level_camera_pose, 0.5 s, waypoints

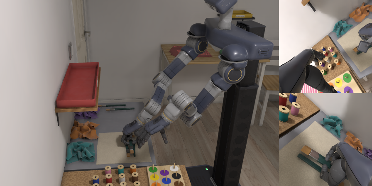R -43 923 1252, 0 100 0, -99 0 -11, 3, tips 18 33 106, 18 59 108, 7 44 65, -10 41 58, -22 41 53. L 61 761 1051, 0 100 0, 100 0 9, 96, tips 15 12 123, 21 -106 124, 4 -106 125, -13 -107 122, -28 -104 102. Base. Camera 942, 0 44 90, 100 0 0
R489731563500600500401500489003t500500500i500500500m500500500r500500500l500500500 L515690513500600500600500509096t500500500i500500500m500500500r500500500l500500500 B500500500

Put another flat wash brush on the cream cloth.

R489732563500600500401500489000t500502499i501495497
